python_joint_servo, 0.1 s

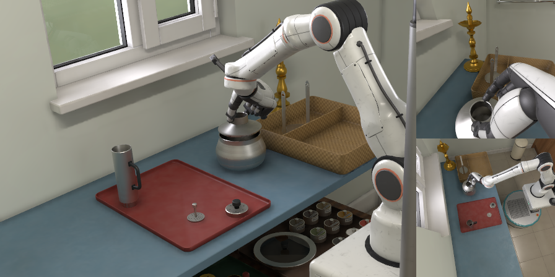R joints 6 28 97 -77 45 134, 780 -196 170, 57 -2 -82, -2 -100 1, 30, tips 23 31 176, 23 101 178, 9 64 89, -15 60 79, -31 59 72. Torso joints 468. Camera -629 1104 951, 70 -58 -41, -66 -75 -8
arm.servo_j([0.104, 0.485, 1.685, -1.349, 0.777, 2.331])
arm.gripper.move(0.030)
arm.move_thumb(0.023, 0.031, 0.176)
arm.move_index(0.023, 0.101, 0.178)
arm.move_middle(0.009, 0.064, 0.089)
arm.move_ring(-0.015, 0.060, 0.079)
arm.move_little(-0.031, 0.059, 0.072)
torso.move(0.468)

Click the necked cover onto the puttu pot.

arm.servo_j([0.103, 0.484, 1.686, -1.349, 0.778, 2.333])
arm.gripper.move(0.015)
arm.move_thumb(0.027, 0.068, 0.165)
arm.move_index(0.027, 0.064, 0.166)
arm.move_ring(-0.014, 0.060, 0.079)
arm.move_little(-0.030, 0.059, 0.073)
